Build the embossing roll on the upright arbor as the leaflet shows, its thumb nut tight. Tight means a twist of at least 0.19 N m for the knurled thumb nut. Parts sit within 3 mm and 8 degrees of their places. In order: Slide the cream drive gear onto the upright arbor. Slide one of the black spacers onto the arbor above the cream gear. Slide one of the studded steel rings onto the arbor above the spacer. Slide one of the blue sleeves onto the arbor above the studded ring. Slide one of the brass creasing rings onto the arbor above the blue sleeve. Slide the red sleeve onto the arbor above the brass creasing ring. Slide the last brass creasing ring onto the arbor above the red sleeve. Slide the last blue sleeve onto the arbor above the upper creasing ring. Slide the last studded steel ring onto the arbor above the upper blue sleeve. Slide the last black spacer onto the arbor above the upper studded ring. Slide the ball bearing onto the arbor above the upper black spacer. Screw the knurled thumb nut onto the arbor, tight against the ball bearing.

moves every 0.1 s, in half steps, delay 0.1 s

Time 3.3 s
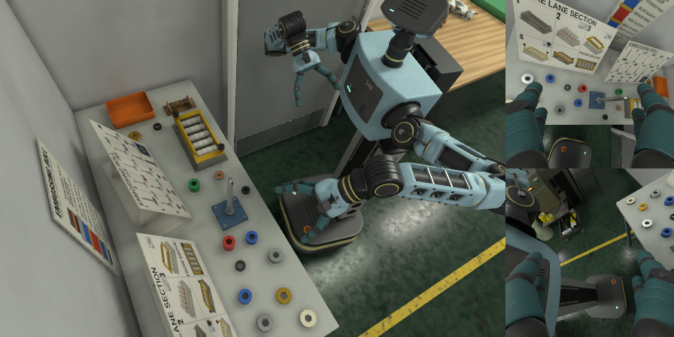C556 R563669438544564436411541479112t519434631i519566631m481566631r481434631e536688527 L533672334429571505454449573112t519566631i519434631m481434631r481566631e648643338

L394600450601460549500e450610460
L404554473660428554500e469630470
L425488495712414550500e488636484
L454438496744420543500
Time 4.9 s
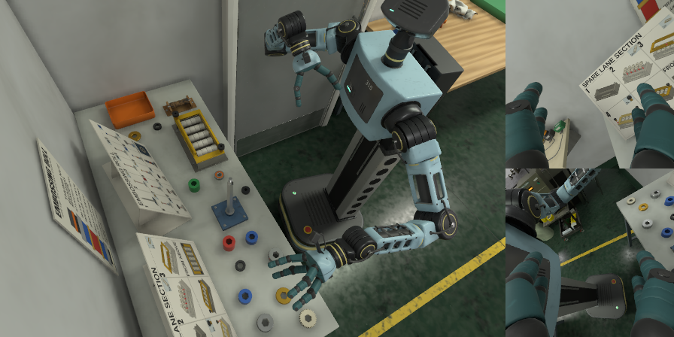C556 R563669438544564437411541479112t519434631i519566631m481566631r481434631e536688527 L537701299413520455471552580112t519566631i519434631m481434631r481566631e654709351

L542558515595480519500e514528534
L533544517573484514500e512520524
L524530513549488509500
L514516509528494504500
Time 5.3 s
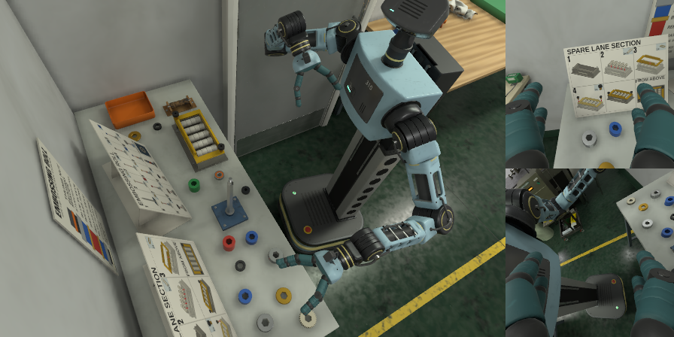C556 R563669438544564437411541479112t519434631i519566631m481566631r481434631e536688527 L543710302415533459458505591112t519566631i519434631m481434631r481566631e657713356

hold
L503500503
L501498504500500500500
hold
hold
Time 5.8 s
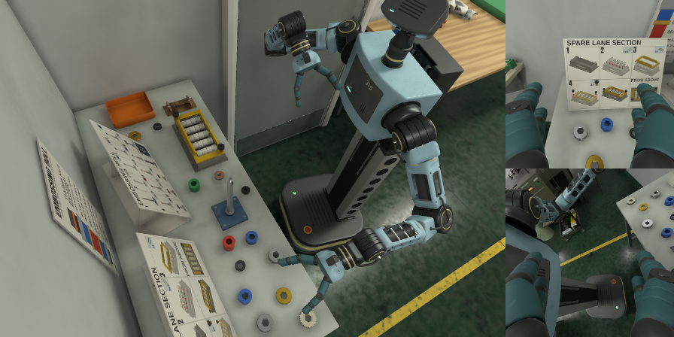C556 R563669438544564437411541479112t519434631i519566631m481566631r481434631e536688527 L544711302415534460457500590112t519566631i519434631m481434631r481566631e657714357

hold
hold
L503496503
L503496505
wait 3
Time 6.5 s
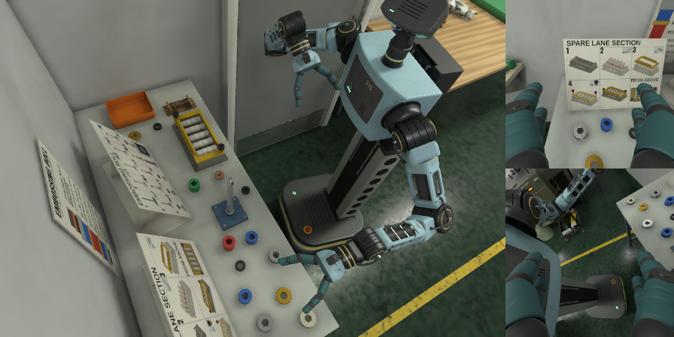C556 R563669438544564437411541479112t519434631i519566631m481566631r481434631e536688527 L544711302415534460457500590112t519566631i519434631m481434631r481566631e657714357

L512520497502496498500t500491500i500510500m500510500r500491500
L523546493503494495500t500488500i500512500m500512500r500488500
L534576488505488493500t500489500i500511500m500511500r500489500
L542594484506484490500t500489500i500511500m500511500r500489500e512522536
L545604481508480488500t500489500i500511500m500511500r500489500e507524539
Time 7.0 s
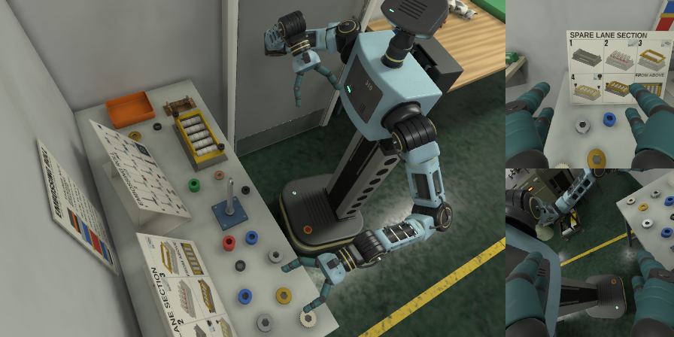C556 R563669438544564437411541479112t519434631i519566631m481566631r481434631e536688527 L548721301418538456453500588092t519554631i519446631m481445631r481555631e659717362

L547610481509478486500t500497500i500505500m500505500r500495500e501526541
L549612481509478486500t500487500i500521500m500521500r500479500e495528542
L551610480509478486500t500498500i500502500m500502500r500498500e492528539
L552606478509478486500t500486499i500519499m500519499r500481499e491524533
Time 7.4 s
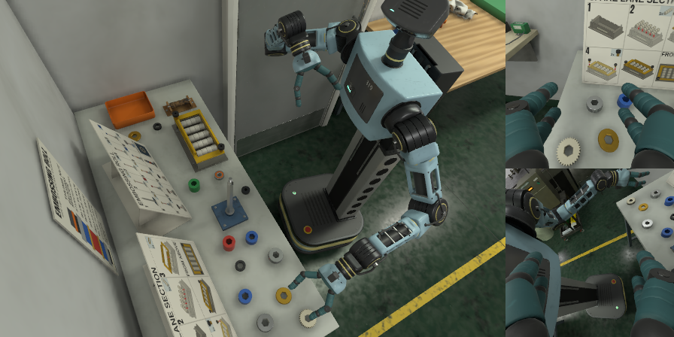C556 R563669438544564437411541479112t519434631i519566631m481566631r481434631e536688527 L557741296428546449442499581066t519542632i519460632m481460632r481541632e659721369

L550602478509480488500t500503499i500495499m500495499r500505499
L543586482506486490500
L530566487505490495500t500507500
L517538494
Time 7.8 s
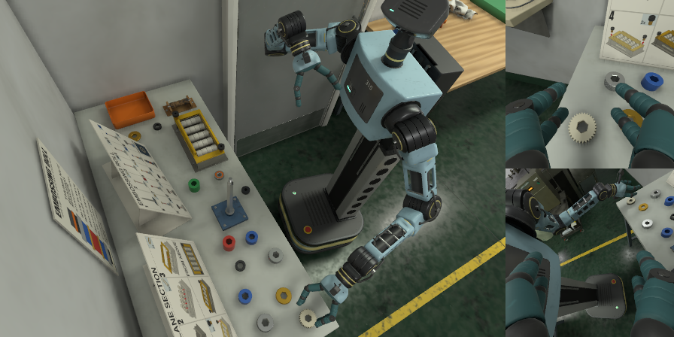C556 R563669438544564437411541479112t519434631i519566631m481566631r481434631e536688527 L565758292437553444433500575067t519542631i519459631m481459631r481541631e658724373

L508516498
hold
Li500499500m500499500
hold
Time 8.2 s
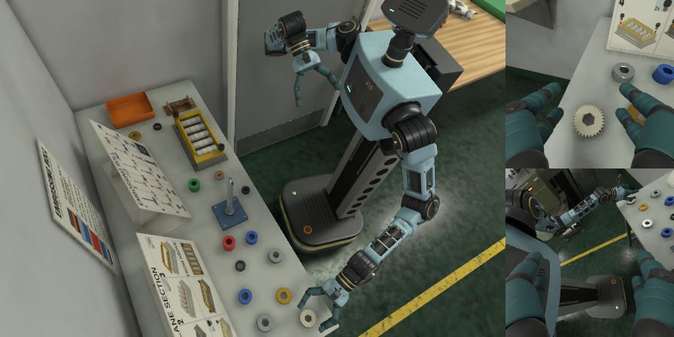C556 R563669438544564436411541479112t519434631i519566631m481566631r481434631e536688527 L567762291438554443432500573072t519544631i519456631m481456631r481543631e658725373

L500502502i500501500m500501500r500499500
L502522500500496500500t500495500i500508500m500508500r500492500
L502548498500492498500t500497500i500502500m500503500r500498500
L499562496498492498500t500493500i500510500m500510500r500490500
L497560497t500501500i500499500m500498500r500502500
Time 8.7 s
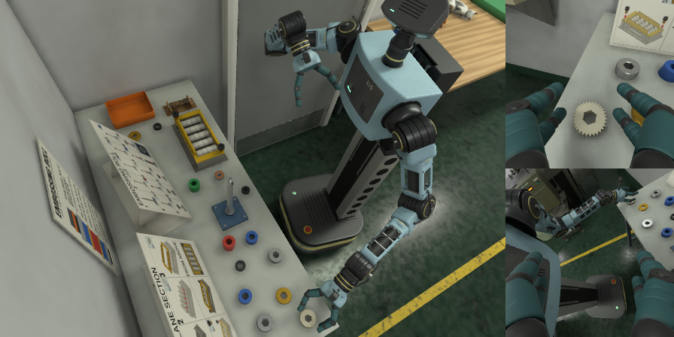C556 R563669438544564436411541479112t519434631i519566631m481566631r481434631e536688527 L567769291441555441430500571063t519540631i519461631m481461631r481539631e654727376

L498538498t500501500i500498500r500502500
L500516500500498500500
Lm500498500
hold
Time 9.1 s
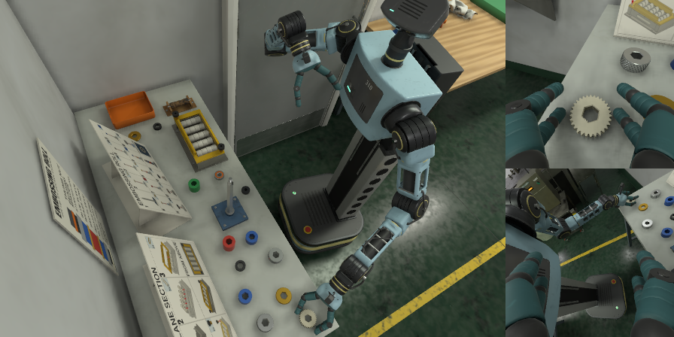C556 R563669438544564437411541479112t519434631i519566631m481566631r481434631e536688527 L566774290441555440429500570065t519541631i519460631m481459631r481540631e652728376

L500498502
hold
L500500502
L500502502
L502504502
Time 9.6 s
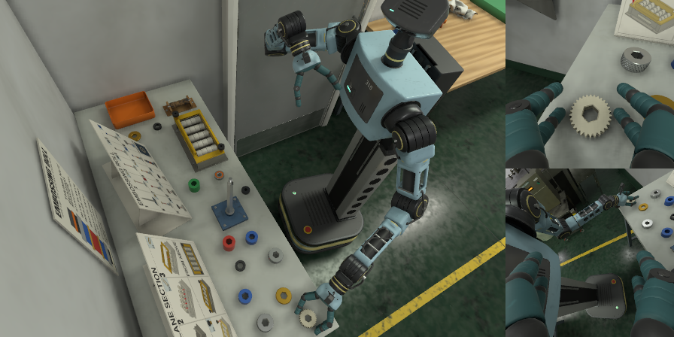C556 R563669438544564437411541479112t519434631i519566631m481566631r481434631e536688527 L566775290442555440429500570065t519541631i519459631m481459631r481540631e651728376

L502506502
L500506502
L500504502
L500506502
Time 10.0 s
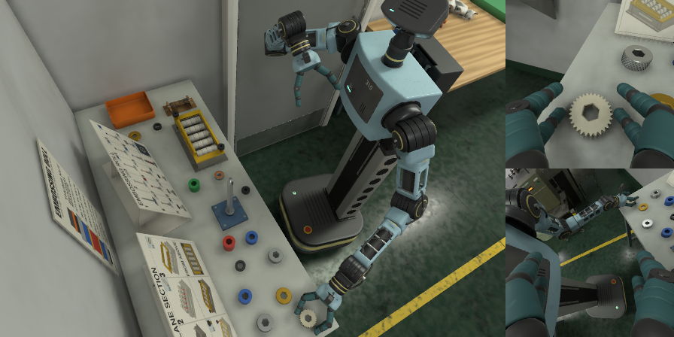C556 R563669438544564436411541479112t519434631i519566631m481566631r481434631e536688527 L566776290441554440429501570065t519541631i519459631m481459631r481540631e651729376

L502508502
L502498502
Lr500501500
hold
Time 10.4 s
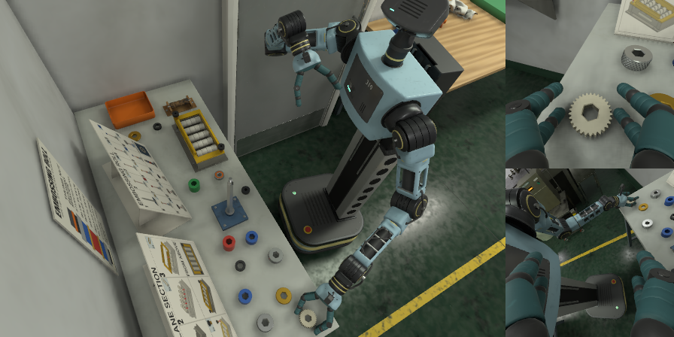C556 R563669438544563436411541479112t519434631i519566631m481566631r481434631e536688527 L566776290441555440429501570065t519541631i519459631m481459631r481541631e651729376

hold
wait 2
Lt500495500i500505500m500505500r500495500
hold
Lt500495500i500505500r500495500
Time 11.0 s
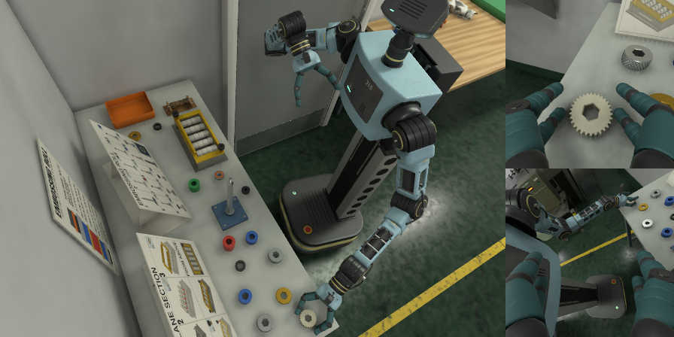C556 R563669438544564436411541479112t519434631i519566631m481566631r481434631e536688527 L567776290442555440429501570059t519537631i519462631m481461631r481538631e651729376

Lt500495500i500505500m500505500r500495500
Lt500495500i500505500m500505500r500495500
Lm500505500r500495500
Lm500504500r500496500
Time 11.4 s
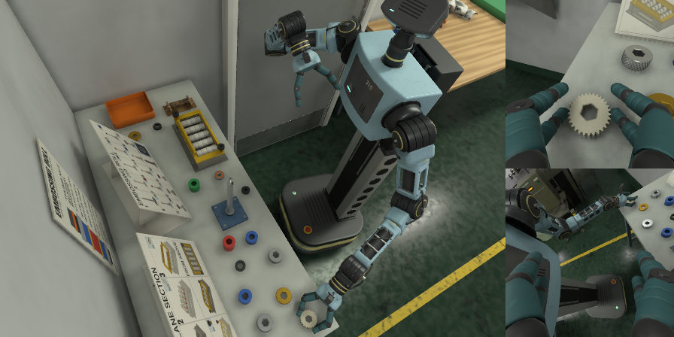C556 R563669438544564436411541479112t519434631i519566631m481566631r481434631e536688527 L567776290442555440429501570048t519532631i519468631m481464631r481535631e651729376

Lt500496499i500507499m500509499r500491499
Lt500493499i500512498m500515498r500486498
Lt500501500i500499500m500504500r500497500
Lm500505500r500497500
hold
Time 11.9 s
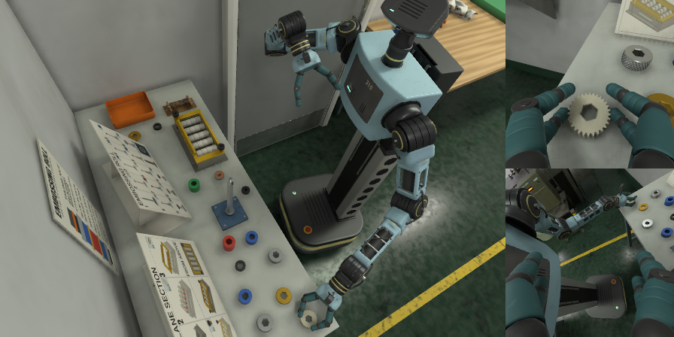C556 R563669438544564436411541479112t519434631i519566631m481566631r481434631e536688527 L567776290442555440429501570039t519529631i519473630m481465631r481534631e651729376

L499492504500502500500m500506499r500495499
L495472515500504500500i500499500m500507499
L488446529500510500500m500508499r500494499
L477426550500516500500r500493499
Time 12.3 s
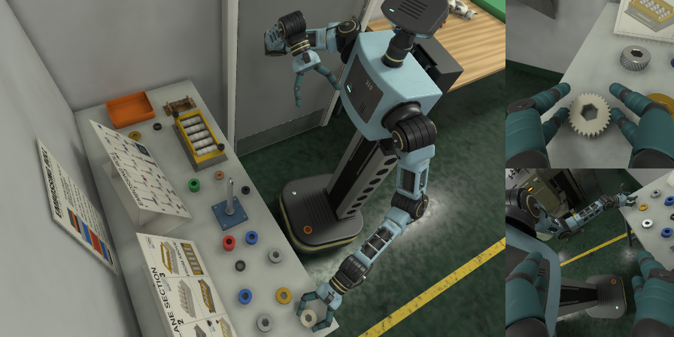C556 R563669438544564437411541479112t519434631i519566631m481566631r481434631e536688527 L566773292441555441430500571047t519532631i519469631m481465631r481535631e653728377

L464414568498520502500m500509499r500492499
L453414581498524502500
L448416586500526502500m500510499r500491499e520486489
L444418589500530500500r500490499
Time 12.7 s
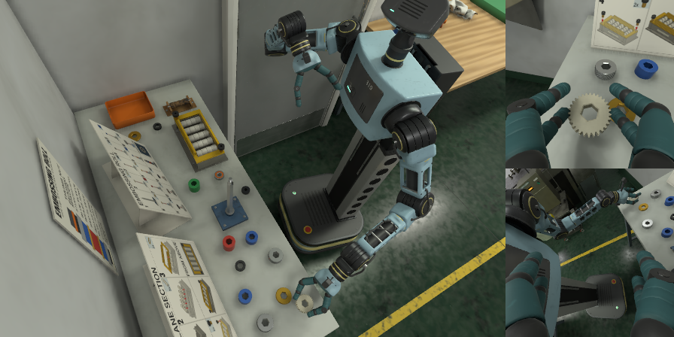C556 R563669438544564437411541479112t519434631i519566631m481566631r481434631e536688527 L559759304434554448439501579047t519532631i519469631m481465631r481535631e657726377

L445420591500532500500m500511499
L443422591500534500500r500489499
L440422590500534502500m500512499
L440424590500536502500r500488499e485484454
